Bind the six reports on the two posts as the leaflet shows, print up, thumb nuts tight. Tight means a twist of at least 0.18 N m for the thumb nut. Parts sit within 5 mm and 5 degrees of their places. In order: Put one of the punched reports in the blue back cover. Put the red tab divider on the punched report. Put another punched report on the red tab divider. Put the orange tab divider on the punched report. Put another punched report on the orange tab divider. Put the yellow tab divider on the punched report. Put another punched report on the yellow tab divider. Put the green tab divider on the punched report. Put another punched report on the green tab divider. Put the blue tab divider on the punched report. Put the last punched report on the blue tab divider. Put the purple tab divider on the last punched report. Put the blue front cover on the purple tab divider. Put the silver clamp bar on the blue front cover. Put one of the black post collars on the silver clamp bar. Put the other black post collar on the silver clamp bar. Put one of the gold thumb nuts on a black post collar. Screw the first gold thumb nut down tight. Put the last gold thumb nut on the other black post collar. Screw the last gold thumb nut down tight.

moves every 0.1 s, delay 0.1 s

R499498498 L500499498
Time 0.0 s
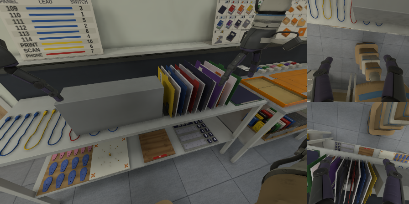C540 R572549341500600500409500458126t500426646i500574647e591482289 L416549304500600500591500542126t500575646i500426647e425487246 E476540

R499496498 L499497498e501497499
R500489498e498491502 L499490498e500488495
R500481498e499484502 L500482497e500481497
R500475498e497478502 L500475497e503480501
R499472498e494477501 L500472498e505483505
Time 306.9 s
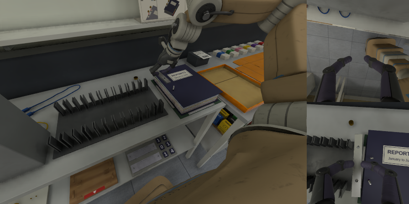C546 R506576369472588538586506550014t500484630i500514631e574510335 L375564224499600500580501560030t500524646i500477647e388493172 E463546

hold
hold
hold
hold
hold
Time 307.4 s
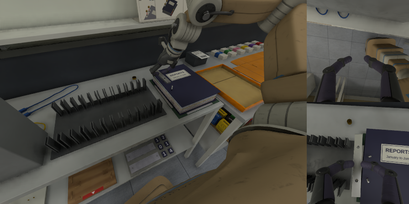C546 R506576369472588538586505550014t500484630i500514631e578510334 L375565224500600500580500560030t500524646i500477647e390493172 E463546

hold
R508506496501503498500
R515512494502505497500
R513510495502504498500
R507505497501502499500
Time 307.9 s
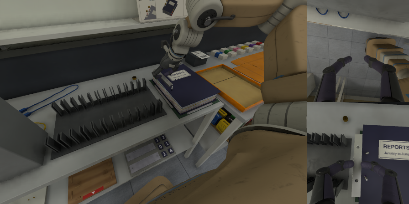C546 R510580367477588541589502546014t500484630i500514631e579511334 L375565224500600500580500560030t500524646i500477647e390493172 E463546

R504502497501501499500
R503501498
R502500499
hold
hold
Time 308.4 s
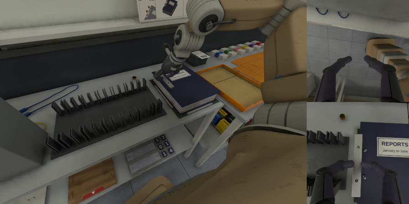C546 R512581367478588542589501545014t500484630i500514631e579511334 L375565224500600500580500560030t500524646i500477647e390493172 E463546

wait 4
R506500501500501501500
R511502503
R513502503499500502500
R513502503499500502500
R509503502
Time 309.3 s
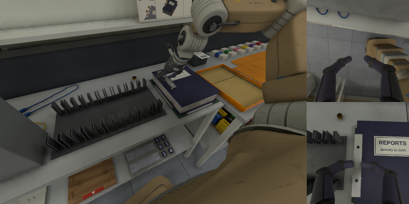C546 R516582368476588541589503545014t500484630i500514631e585515334 L375565224500600500580500560030t500524646i500477647e390493172 E463546

R503503501
hold
R500499499
hold
hold
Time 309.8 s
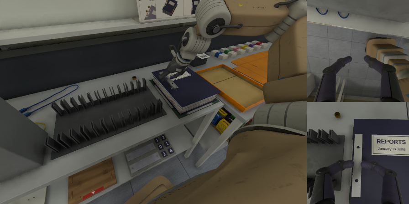C546 R517584369476588541589504545014t500484630i500514631e586516334 L375565224500600500580500560030t500524646i500477647e390493172 E463546

R501499499
R501501499
R501502499
R500502499
R500502499
R500502499
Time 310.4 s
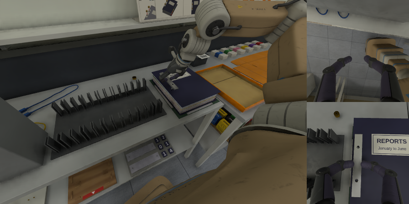C546 R517585369476588541589504544014t500484630i500514631e586517334 L375565224500600500580500560030t500524646i500477647e390493172 E463546

hold
R501499499
hold
hold
hold
R500504499
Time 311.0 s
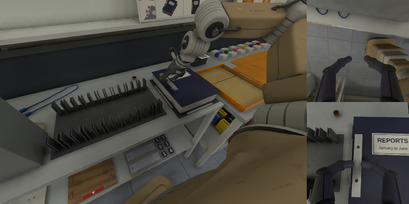C546 R517586369476588541589504544014t500484630i500514631e586517334 L375565224500600500580500560030t500524646i500477647e390493172 E463546

R500509499501500501500
R500511499
R500510499
R500507499
R501503499
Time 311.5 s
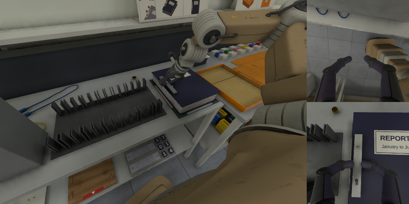C546 R517592369475588542589504545014t500484630i500514631e586520335 L375565224500600500580500560030t500524646i500477647e390493172 E463546

R501501499
hold
hold
Rt500503498i500494497
Rt500501500i500499500
Rt500498500i500502500
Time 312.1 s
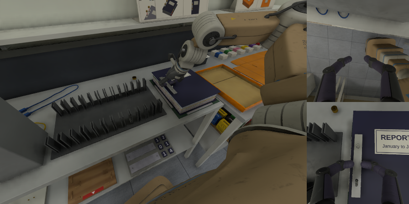C546 R517592369475588542589504545014t500483630i500514631e586520335 L375565224500600500580500560030t500524646i500477647e390493172 E463546

Rt500496500i500504500
hold
Rt500499500i500503500
hold
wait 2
R500498499
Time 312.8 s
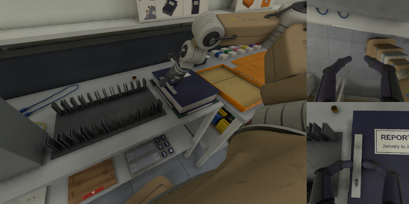C546 R517592369475588542589504545021t500481630i500518631e586520335 L375565224500600500580500560030t500524646i500477647e390493172 E463546

hold
R501498499
R501498499
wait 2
R501488499
R501477499
R499471499e497485496
R496470500500499499500e494481496
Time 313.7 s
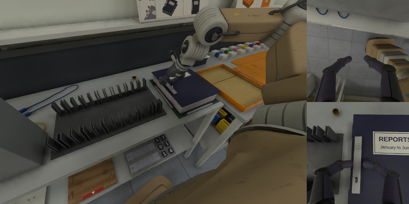C546 R517586369475587542589504545021t500481630i500518631e586517334 L375565224500600500580500560030t500524646i500477647e390493172 E463546

R488469501501496501500
R479468501504494503500i500501500
R472467502505492505500t500499500
R470467502506492505500
R480478501504495504500
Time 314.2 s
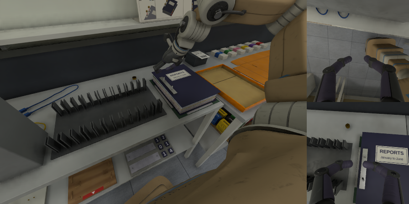C546 R508571370468585543585505552022t500480630i500519631e583510333 L375565224500600500580500560030t500524646i500477647e390493172 E463546

R493492499
R500498499
hold
L501498499
R500493499e498505506 L501493499e500495502
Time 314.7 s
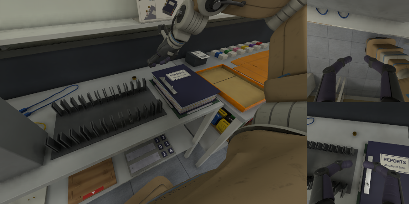C546 R503566370464582544583506556023t500480630i500519631e581508332 L375565224500600500580500560030t500524646i500477647e390493172 E463546

R500484499e496506510 L501485499e500486501
R501478499e494502511 L501478499e501479502
R502476499e495494507 L501476499e501478502
R501478499e496487503 L501477499e501479503
R500483500e498484501 L500483499e499482503
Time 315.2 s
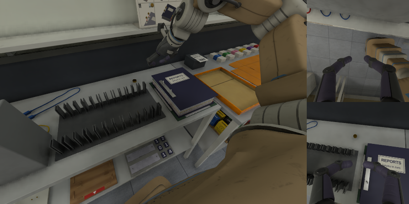C546 R502564371463582544583507556023t500480630i500519631e578515337 L374564225500600500580500560030t500524646i500477647e390491173 E463546

Re498490501 L500491499e498489502
hold
hold
hold
hold
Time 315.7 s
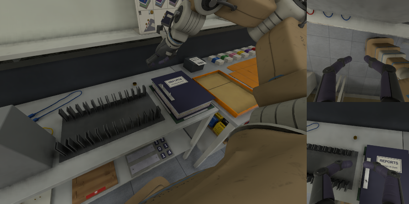C546 R502566372464582544583506556023t500480630i500519631e578517338 L374565226500600500580500560030t500524646i500477647e389493174 E463546

L501499499
B501503502
B505509507
B510516514
B514523521
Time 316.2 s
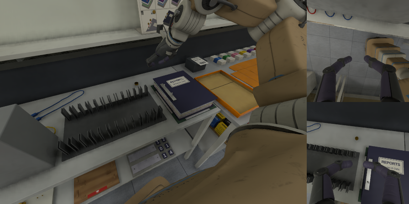C546 R501566372463582544582507556023t500480630i500519631e576517338 L374565226500600500580500560030t500524646i500477647e388493174 E463546

B518530526
B522538532
B525543537
B528548541
L501498499 B530553545
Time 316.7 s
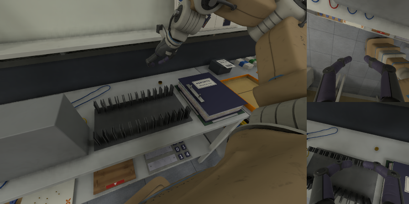C546 R501566372463582544583507556023t500480630i500519631e577517337 L374565226500600500580500560030t500524646i500477647e389493174 E463546

R500498498 B532557548
B533558549
B535562552
B535562553
B534560551
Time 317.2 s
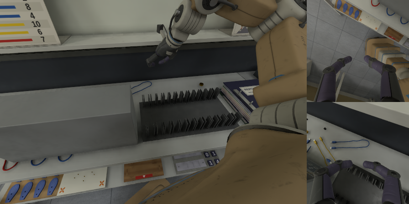C546 R502566372464582544583506556023t500480630i500519631e578517337 L374565226500600500580500560030t500524646i500477647e390493173 E463546

B533560551
B532558549
B531554546
B528549542
B524543537
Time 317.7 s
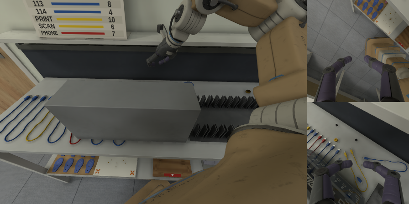C546 R502566372464582544583506556023t500480630i500519631e579517337 L374565225500600500580500560030t500524646i500477647e390493173 E463546

B522538532
B519532527
B515524521
B510517514
B505510508
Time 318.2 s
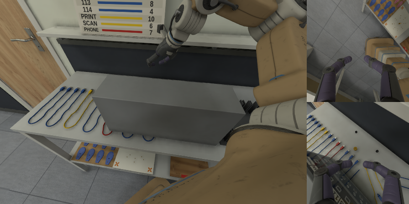C546 R502566372464582544583506556023t500480630i500519631e579517337 L375565226500600500580500560030t500524646i500477647e390493174 E463546

hold
hold
hold
hold
hold
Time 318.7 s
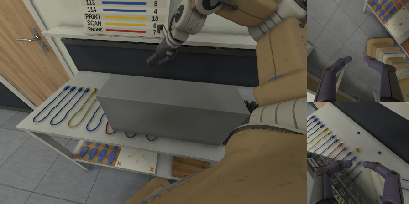C546 R502566372464582544583506556023t500480630i500519631e578517338 L374565226500600500580500560030t500524646i500477647e389493174 E463546

hold
hold
R490521509500506503500e492501503
R482543520499513505500e482504507
R487550527500517505500
R497549530501519503500
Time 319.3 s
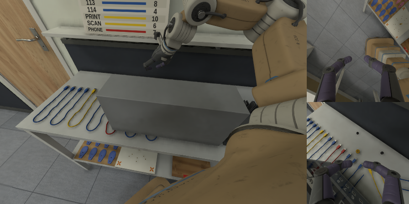C546 R497578378466581548589510545023t500480630i500519631e572519340 L374565226500600500580500560030t500524646i500477647e389493174 E463546

R509547532502521501500
R519544533504523499500
R532537534506525496500
R539527531507524494500
R537519525506520494500
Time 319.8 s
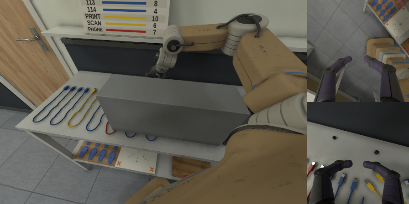C546 R507601396491578562600506506023t500480630i500519631e562529344 L374565226500600500580500560030t500524646i500477647e389493173 E463546

R530514519505516495500
R520509513503511497500
R511504506502506498500
R506501502
hold
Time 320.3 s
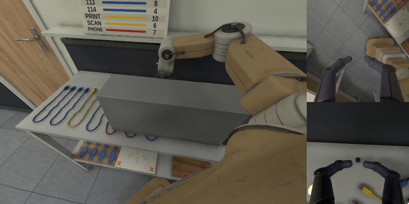C546 R518607404510575566599500485023t500480630i500519631e558533345 L374565225500600500580500560030t500524646i500477647e389493173 E463546

hold
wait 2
R500499499
R499499499
hold
hold
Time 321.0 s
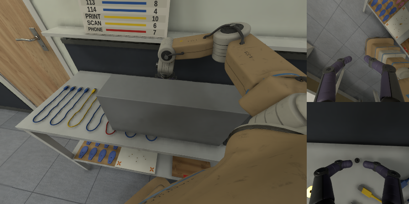C546 R518607405510574566599500485023t500480630i500519631e558533345 L374565226500600500580500560030t500524646i500477647e389493174 E463546

hold
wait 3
R502508505
R502518511e493509501
R502521512e492510502
R501518509501500501500
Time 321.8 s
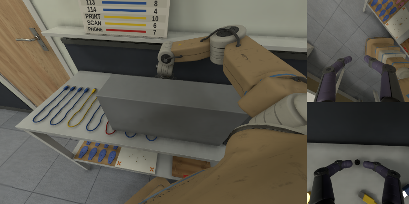C546 R519614408511574566599499484023t500480630i500519631e556536345 L374565225500600500580500560030t500524646i500477647e389493174 E463546

R501515504
R501511500
R501508499
R501505499500500500500
hold
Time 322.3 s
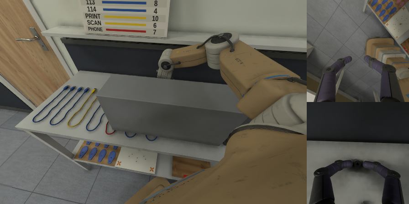C546 R519620410510574566599500484023t500480630i500519631e555539345 L374565225500600500580500560030t500524646i500477647e389493173 E463546

hold
Rt500506500i500495500
hold
Ri500495500
Rt500503500i500495500
Rt500503500i500495500
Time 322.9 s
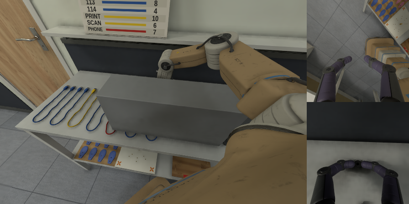C546 R519620410510574566599500484012t500485630i500514631e555539345 L374565225500600500580500560030t500524646i500477647e389493174 E463546

Rt500499499i500499499
Rt500501498i500495497
Rt500504497i500492495
Rt500506496i500490494
Rt500505497i500492496
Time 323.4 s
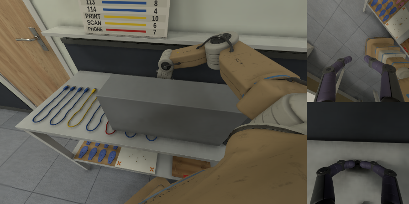C546 R519620410510574566599500484011t500485630i500513631e555539345 L374565225500600500580500560030t500524646i500477647e389493174 E463546

Rt500504498i500494497
Rt500503499i500495498
hold
hold
R500494499
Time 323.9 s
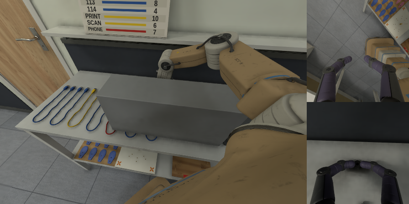C546 R519620410510574566599500484011t500485630i500513631e555539345 L374565225500600500580500560030t500524646i500477647e389493174 E463546

R500488498
R500480494
R500475491
R500476491499500499500i500495497
R499482493t500504498i500494497
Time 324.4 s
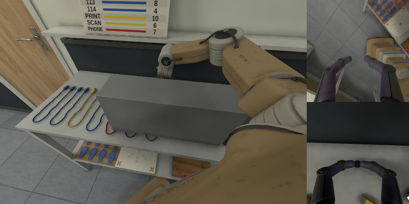C546 R519612407510574566599501484011t500485630i500513631e557534345 L374565225500600500580500560030t500524646i500477647e389493174 E463546

R500490495t500505497i500492496
Rt500503498i500495497
R501499499
hold
R501500497499501502500
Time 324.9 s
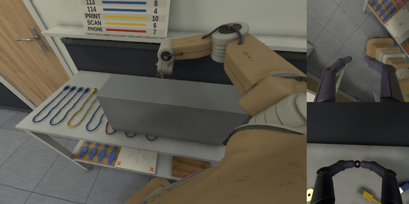C546 R518609406511575566599500484011t500485630i500512631e557533345 L374565225500600500580500560030t500524646i500477647e389493174 E463546

R505505487496504510500
R509509477492507519500
R514507473490508524500
R518502475491508525500t500504498i500494497
R524492477492508526500t500505497i500493496
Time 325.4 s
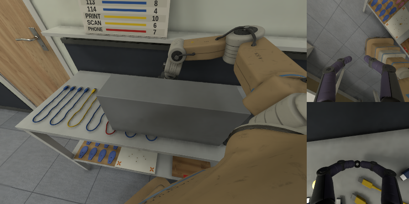C546 R522612397495582556593524473011t500485630i500512631e578536341 L374565225500600500580500560030t500524646i500477647e389493173 E463546

R529483480495508525500t500506497i500492496
R534476482498506521500t500506496i500491495
R538472485501504517500t500507496i500490495
R539470487504502512500
R539471487506500509500
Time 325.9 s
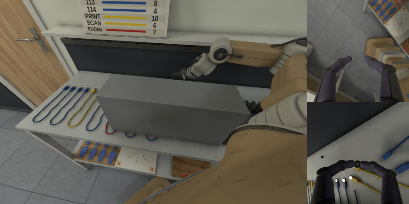C546 R536603388472579554576553462011t500485630i500512631e604539326 L374564226500600500580500560030t500524646i500477647e389493174 E463546

R539472486508499505500
R539473485509498502500e528517452
R539474484511496499500
R539476482512495497500
R540478480513494495500
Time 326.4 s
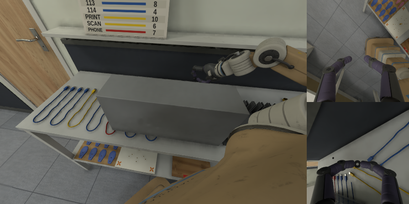C546 R559588380464566566573564476011t500485630i500513631e624550294 L374565226500600500580500560030t500524646i500477647e389493174 E463546

R540480479514494493500e508519447
R540483478515493490500e503521446
R538486478516493489500e497521449
R523491486510496492500
R508496495504498497500
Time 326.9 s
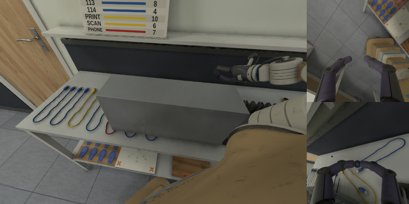C546 R580579370465552577583555501011t500485630i500513631e625559268 L374565226500600500580500560030t500524646i500477647e389493175 E463546

Rt500505497i500491495
Rt500503498i500494497
Ri500495497
B497497499
B493492496
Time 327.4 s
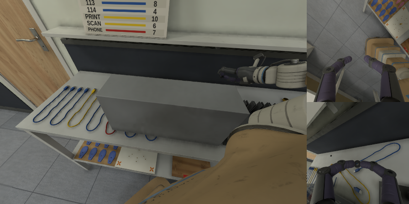C546 R581578370464552578584554503011t500485630i500513631e626559267 L374565226500600500580500560030t500524646i500477647e389493175 E463546

B487486492
B482481489
B477476487
B472471485
B468466482
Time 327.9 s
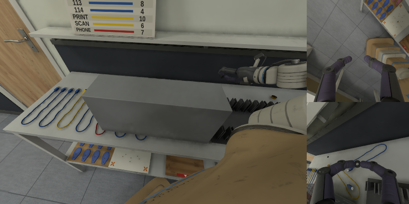C546 R581578370464552578584554503011t500485630i500513631e629559266 L374565226500600500580500560030t500524646i500477647e392493175 E463546

B465463480
B462460478
B459458477
B458457476
B459458476
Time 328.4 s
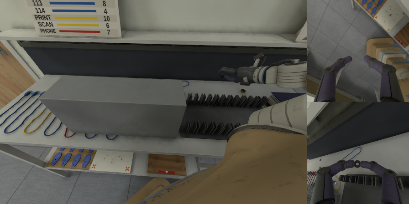C546 R581579370464552578584554503011t500485630i500513631e629559266 L374565226500600500580500560030t500524646i500477647e391493175 E463546

B459457476
B460458478
B462460479
B465463480
B468467482
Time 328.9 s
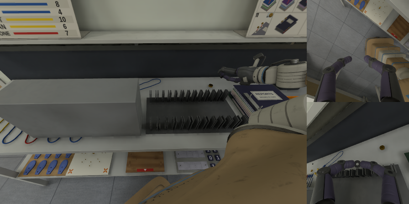C546 R581579370464552578584554503011t500485630i500513631e625559268 L374565226500600500580500560030t500524646i500477647e388493175 E463546

B472472484
B477476487
B482480489
B488486492
B493492496
